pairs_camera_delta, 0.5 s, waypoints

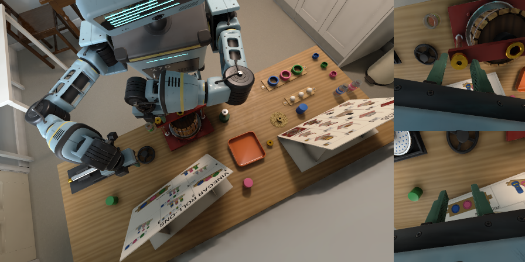R -255 141 693, 8 36 93, 90 -43 8, 42. L -163 -46 739, 9 35 93, 99 -8 -7, 42. Base. Camera 851, -9 -35 -93

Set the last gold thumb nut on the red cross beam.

R: position x=+0 y=+0 z=+0 | L: position x=+69 y=+1 z=-24 rotation rx=-0.7 ry=-3.6 rz=-8.4 | base forward=+0 left=+0 turn_left=+0.0
